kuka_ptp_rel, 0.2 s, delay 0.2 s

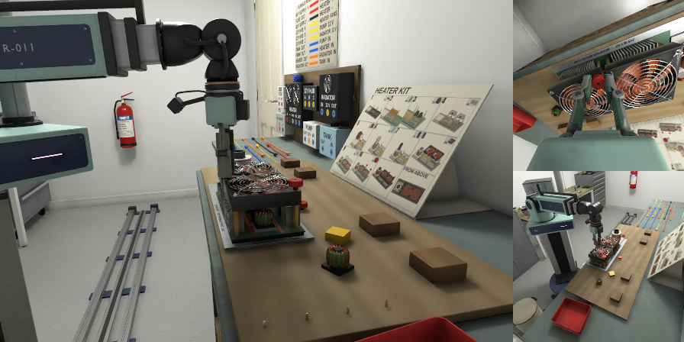R joints -45 92 16 16 0 -92 -164, 396 349 126, 0 0 -100, -49 87 0, 22. Torso joints 699. Base. Camera 829 -141 276, -58 78 -24, 81 59 -3

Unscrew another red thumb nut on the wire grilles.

PTP_REL {A1 0.04, A2 0.00, A3 -0.1, A4 -0.1, A5 0.09, A6 0.04, A7 25.29}
GRIP(37.4)
